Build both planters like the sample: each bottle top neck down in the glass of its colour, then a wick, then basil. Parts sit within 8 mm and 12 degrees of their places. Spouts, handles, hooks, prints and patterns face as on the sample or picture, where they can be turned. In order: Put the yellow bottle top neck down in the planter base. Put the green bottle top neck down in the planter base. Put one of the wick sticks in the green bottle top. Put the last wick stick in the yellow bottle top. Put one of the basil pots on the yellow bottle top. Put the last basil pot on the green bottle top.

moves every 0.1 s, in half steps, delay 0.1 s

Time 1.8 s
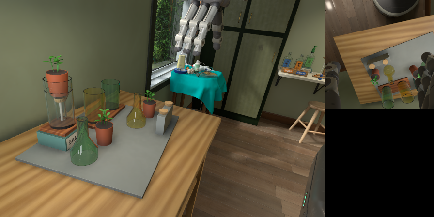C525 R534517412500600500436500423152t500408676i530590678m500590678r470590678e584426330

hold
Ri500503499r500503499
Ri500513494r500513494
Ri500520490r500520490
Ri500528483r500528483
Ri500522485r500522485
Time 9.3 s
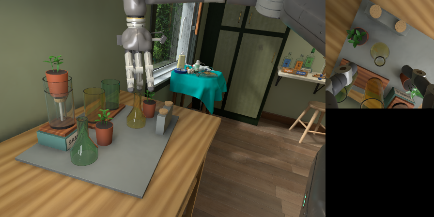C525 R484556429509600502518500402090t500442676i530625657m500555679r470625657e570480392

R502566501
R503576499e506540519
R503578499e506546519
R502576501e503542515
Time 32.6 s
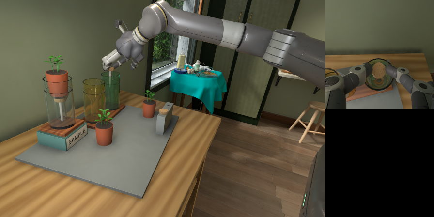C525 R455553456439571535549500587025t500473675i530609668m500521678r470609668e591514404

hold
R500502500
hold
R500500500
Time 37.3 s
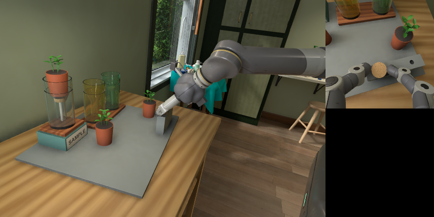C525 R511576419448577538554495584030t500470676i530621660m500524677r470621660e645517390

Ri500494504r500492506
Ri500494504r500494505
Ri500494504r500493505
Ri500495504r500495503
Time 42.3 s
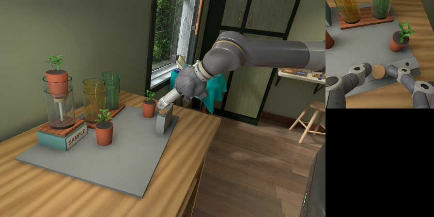C525 R511566419448576538554494584026t500473675i530609669m500523677r470609669e645511389

R487398500t500503501m500498502e484448501
R464404500500502500500t500503500i500513490m500498501e462448512
R437418496497504501500t500501500m500499500
R415436499497506501500t500504499i500497503m500495498r500497503
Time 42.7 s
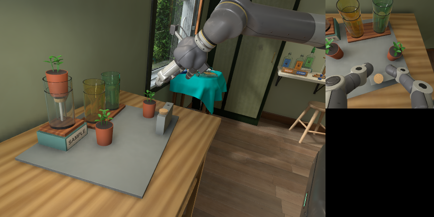C525 R503545419449577538555495583022t500475676i530625657m500521678r470624657e637500392

R403452500497506501500t500501500i500499500m500498500r500501500
R396464500499506502500t500503499i500498502m500496499r500496503
R394472504499506502500i500496504m500497499r500496503
R393478506499506502500t500501500i500502499m500499500r500502498e391488515
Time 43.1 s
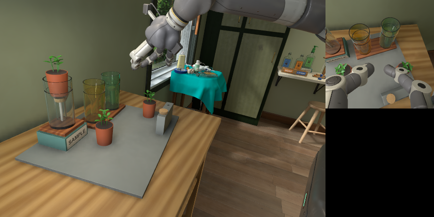C525 R481537420450577539559497580016t500478675i530622659m500517677r470618663e613491398

R393484507498506504500t500501500i500499501m500498500r500503497
R394492513500506504500t500501500i500498502r500502498
R396494518501506503500t500500501i500502498m500503501r500503497
R408500518501504503500i500503497r500504497
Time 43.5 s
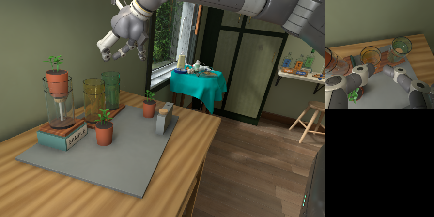C525 R457534423451577540563499578014t500478675i530621661m500516677r470616665e589490399

R428504512501502503500r500506495e432514496
R457504509501502503500r500505496
Rr500505496
R499502502r500505496
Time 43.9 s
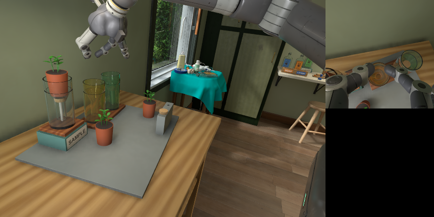C525 R446534425451577541564500577018t500478676i530625657m500520678r470620661e578491398

R502500501r500505496
hold
R514506498499492497500t500492500m500509500
R539514498500478491500t500487500m500513500
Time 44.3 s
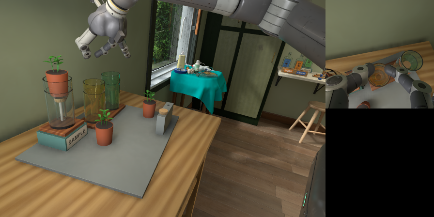C525 R447535425451577540562499578021t500477676i530625657m500521678r470623659e580492399

R561522500500462487500m500512500r500502498
R569530502497450485500e571528514
R566532503495442484500e565538513
R561530504495440484500r500503497e551520506
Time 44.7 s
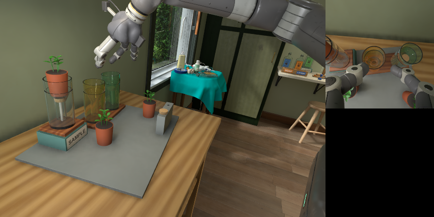C525 R461541424449583521531495595044t500466676i530625657m500533678r470623659e594497401

R556526504496438487500e540504501
R553524503494440490500
R549526505493440492500
R546526506493440492500
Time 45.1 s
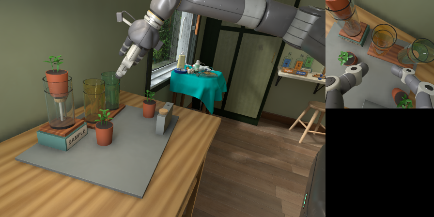C525 R473547424452587495485498599044t500465676i530625657m500533678r470622659e601499401

R546524503492440494500
R546524502493440496500e487520504
R546526503494440499500
R546528503491438500500
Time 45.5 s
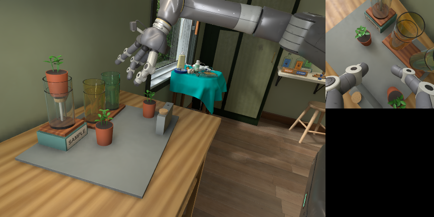C525 R484553424462587470442503582045t500465676i530625657m500533678r470622659e599503402

R546528502490438502500
R549528501491440504500
R554530501490440506500e466508500
R556532500489442508500e469508500
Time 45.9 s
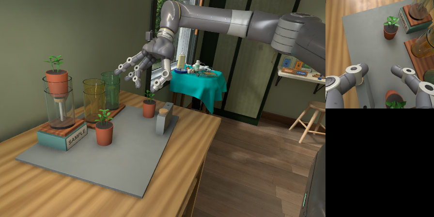C525 R496559424477583449412505546045t500465676i530625657m500533678r470622659e592504403

R560536497489444508500e473506500
R559534495489452508500
R551530493490462506500
R532518494495478502500
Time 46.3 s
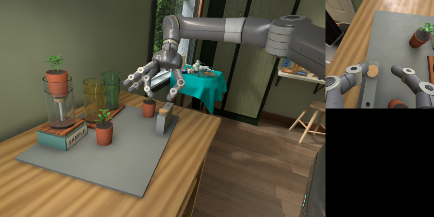C525 R508566422492577437401500512045t500465676i530625657m500533678r470622659e589505403

R511506497498492499500
hold
hold
R501524498
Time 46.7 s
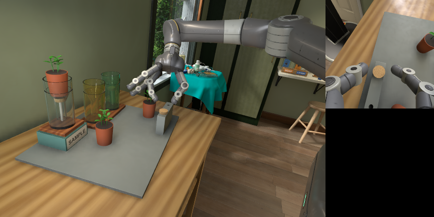C525 R510566422494576436400500509045t500465676i530625657m500533678r470622659e589505403

R501544498
R500546500
R500536500
R500524500e504520502
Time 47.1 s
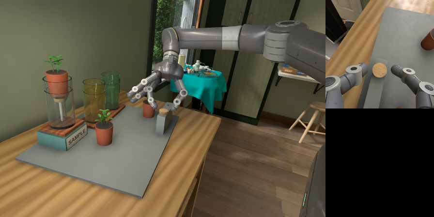C525 R510575421495576436400500509045t500465676i530625657m500533678r470622659e588509403

R500516500
hold
R500502500
hold
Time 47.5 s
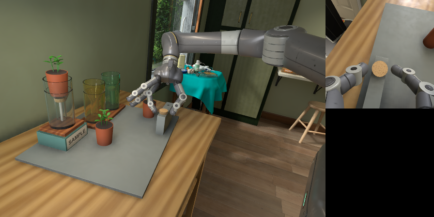C525 R510578422495576436400500509045t500465676i530625657m500533678r470622659e589511403

hold
Rt500509500m500492500r500502498
Rt500512500m500488500
Rt500512500m500488500
Rt500504499i500498502m500495499r500502498
Rt500502499i500493506m500496498r500499501
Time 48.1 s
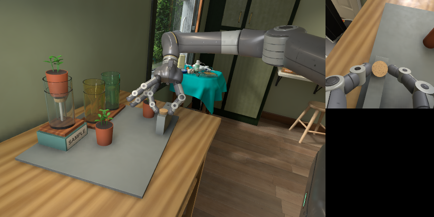C525 R510578422495576436400500509027t500474676i530625657m500525679r470621660e589511403

Rr500497502
Rt500505499i500492506m500494499r500497503
Ri500493505m500494499r500497502
R500492500i500493505r500495504
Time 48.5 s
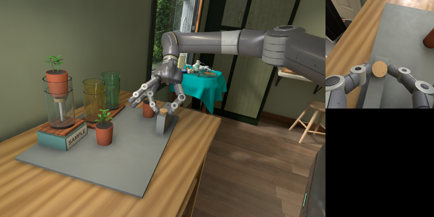C525 R510578422495576436400500509026t500474676i530617663m500524678r470618663e589511403

R500478500i500494504
R500454500r500496503
R500428500
R501410498504506497500e508448493
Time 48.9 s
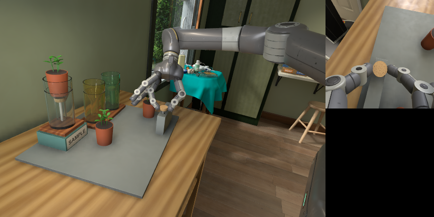C525 R510570422494576436400500509025t500475676i530610668m500523678r470613667e589505403

R501398498508516493500e525448491
R502394496514528489500
R499398497518542487500
R484412496521552486500
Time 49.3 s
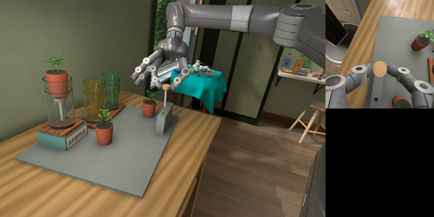C525 R510548421490582444403505525024t500476676i530610668m500523678r470612667e597492400

R462432499520556488500e527464487
R445454498518558491500e513480493
R436470501517560493500e507488495
R435480500515562497500e503496499
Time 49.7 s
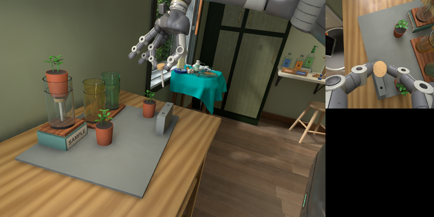C525 R500535422478591464424507564023t500476676i530610668m500522678r470612667e600485397

R433488499512562502500
R432494501511562506500
R433496499509562509500
R433500499509560514500e496506503
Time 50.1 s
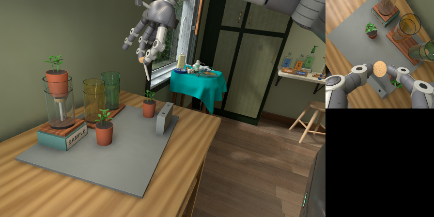C525 R485532423466593487462499592023t500476676i530610668m500522678r470612667e600484397

R430502500508560515500e494510503
R428504501504560518500e487510504
R425506502502558522500e480510503
R422510503501556525500e471510503
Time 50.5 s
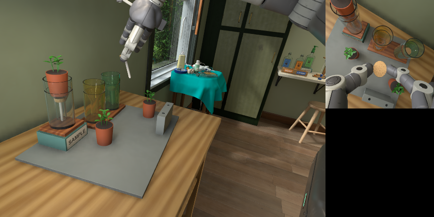C525 R469532423455589510507493600023t500476676i530610668m500522678r470612667e596485398

R415512503501554528500e460514504
R414512501500546527500
R427510503500534522500
R451508504500522513500
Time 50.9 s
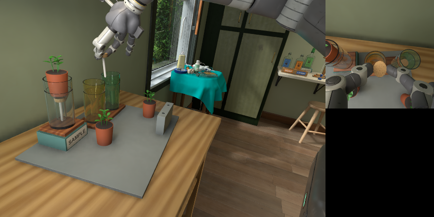C525 R451534424446579528544498590023t500476676i530610668m500522678r470612667e586488398

R478506502501510507500
hold
hold
hold
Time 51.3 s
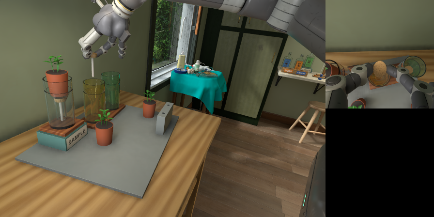C525 R447534425444577532550500587023t500476676i530610668m500522678r470612667e584488398

R502526501
R502554501
R501570503e503538513
R502570501e503540513
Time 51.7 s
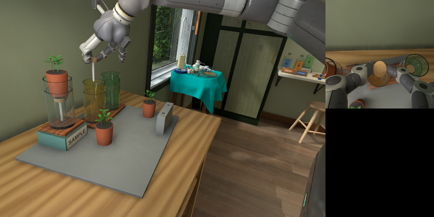C525 R447542425444577532550500587023t500476676i530610668m500522678r470612667e584493400

R502554501e503530508
R503536499
R501524498
R500516500
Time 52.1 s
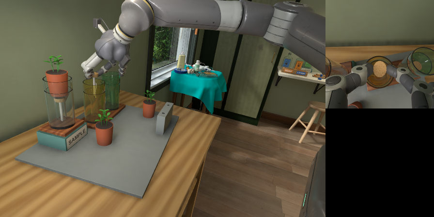C525 R447553425444576532550500587023t500476676i530610668m500522678r470612667e584498401

R500510500
hold
hold
hold
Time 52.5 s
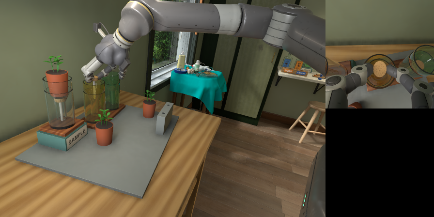C525 R447555425444576532550500587023t500476676i530610668m500522678r470612667e584498401

R502498501t500502499m500498499
R502496501t500499500m500499500
R500496500t500498500m500502500
R500496500t500497500m500503500
R500488500t500496500m500504500
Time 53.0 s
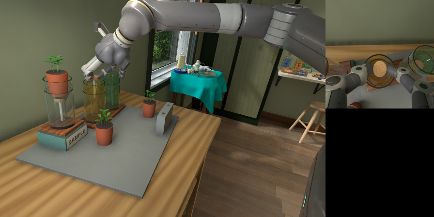C525 R447554425444576532550500587026t500474676i530610668m500524678r470612667e584498401

R502480496t500492500i500504497m500508500r500503497
R507476481t500485500i500509494m500515500r500508494
R517480464t500480500i500511492m500519500r500510492
R531492444500498500500i500510493r500508493e531490500
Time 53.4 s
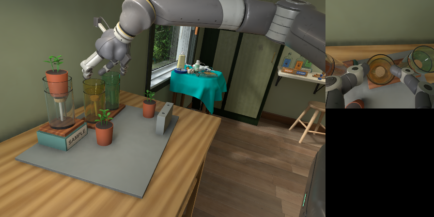C525 R449549421444576532550500587052t500462676i530617663m500537678r470619662e586494400

R544510433497496501500i500506495r500505496
R550530434497490501500i500504497
R549544435500484500500i500502498r500502498
R542556436501482498500
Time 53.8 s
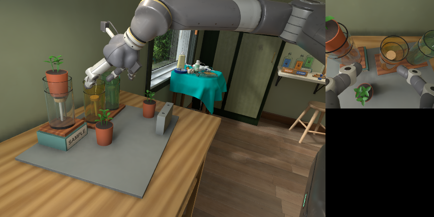C525 R459555406441576528544500590070t500452676i530624658m500545678r470624657e597496401

R531556440499482497500e528532508
R518548448498486499500
R510534460500492500500
R505516478
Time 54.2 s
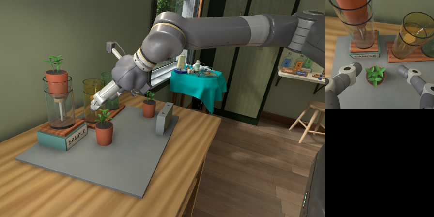C525 R464565395439576522534500594070t500452676i530624657m500545678r470624657e601501402

R502506492
hold
hold
R498520499
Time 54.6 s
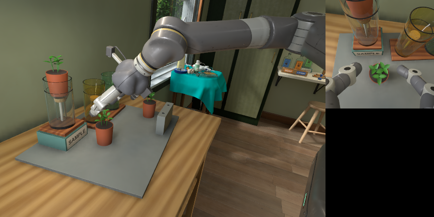C525 R464566394439576522534500594070t500452676i530624657m500545678r470624657e601501402

R500542500
R499558502
R500560500
R500548500
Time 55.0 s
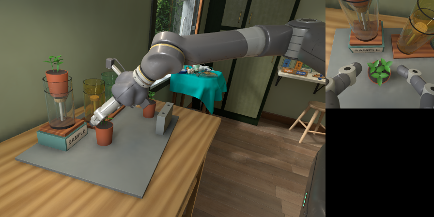C525 R464578394440577522534500594070t500452676i530624657m500545678r470624657e600508403

R500532500
R502522501
R500514500
R500508500
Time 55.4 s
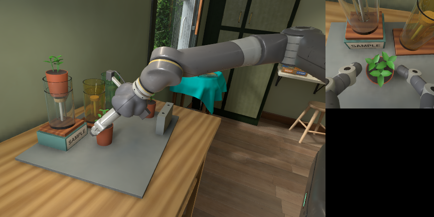C525 R464583394439576522534500594070t500452676i530624657m500545678r470624657e599511403

hold
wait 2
Rt500508500m500492500
Rt500512500m500488500
Rt500512500m500488500
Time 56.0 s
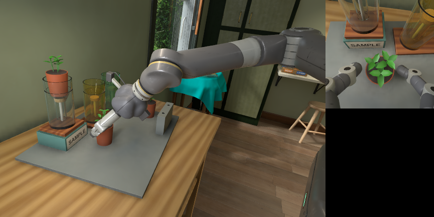C525 R464583394439576522534500594064t500455676i530624657m500542678r470624657e599511403

Rt500502500m500497500r500500501
Rt500503499i500495505m500494498r500496504
Rt500504499i500493506m500493498r500493506
Rt500506499i500493506m500491498r500493506
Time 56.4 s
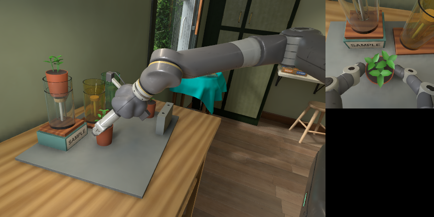C525 R464583394439576522534500594052t500460676i530622659m500536678r470623659e599511403

Rt500506499i500492506r500492506
R500490500i500492506r500492506
R500474500i500492506r500492506
R499452502i500492505r500492505
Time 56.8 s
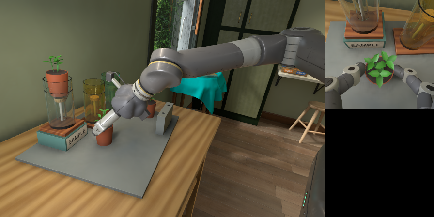C525 R464582394439576522534500594051t500461676i530613667m500535678r470613666e599510403

R495426506i500493504r500492505
R487410516500504500500i500495503r500493504
R480404526500512500500i500494503r500493504e487450491
R475404535500518500500
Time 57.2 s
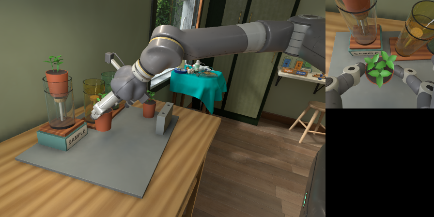C525 R462565396440576524537500593051t500461676i530605671m500535678r470604672e598499402

R476406542500520500500i500496502r500495502
R477408549500522500500i500496502
R480414557500524500500i500496502r500497501
R471432564500522500500e464466486
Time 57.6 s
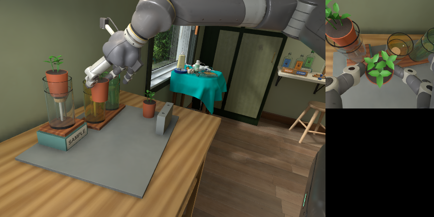C525 R457545407445577533551500586051t500461676i530599674m500535678r470598674e592487398

R462458573500520500500e451486490
R458486568500516500500e449500494
R461506554502512501500e452510498
R474510534
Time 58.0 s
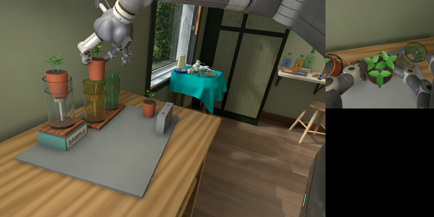C525 R449537422450577539562501578051t500461676i530597675m500535678r470598675e581486397

R488508514502502501500
hold
hold
R500522500
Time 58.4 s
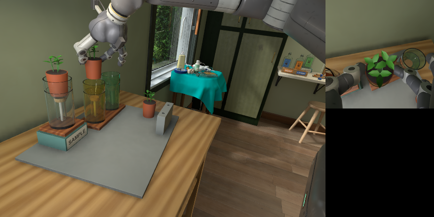C525 R447539425451577541564500577051t500461676i530597675m500535678r470598675e580487397

R502544501
R502554501
R503550499
R501538498
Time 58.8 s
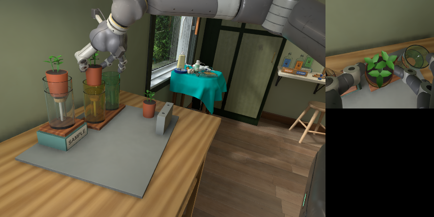C525 R447548425451577541564500577051t500461676i530597675m500535678r470598675e580492398

R500524500e502518505
R500518500e500516504
R502514501
R500508500
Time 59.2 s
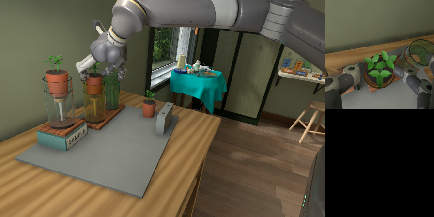C525 R447554425450577541564500577051t500461676i530597675m500535678r470598675e580495399

hold
hold
hold
R501498498t500503500m500496500
R501496498t500501500m500499500
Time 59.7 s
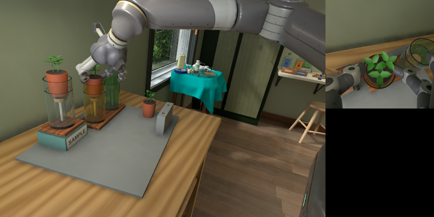C525 R447554425450577541564500577052t500461676i530597675m500536678r470598675e580495399

R500496500t500498500m500501500
R500494500t500497500m500502500
R500486500t500496500m500504500
R502474501t500492500i500508496m500508500r500508496
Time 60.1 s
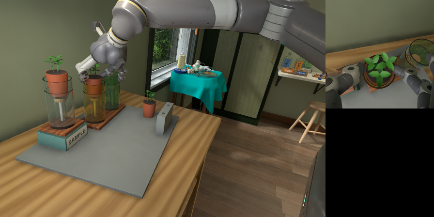C525 R447553425450577541564500577057t500458676i530597675m500538678r470598675e580494399

R502452501t500494500i500516490m500508500r500517490
R506430501i500516490r500520488
R524426506t500498500i500516489r500517488e524466492
R546438515i500513490r500511491e544476498
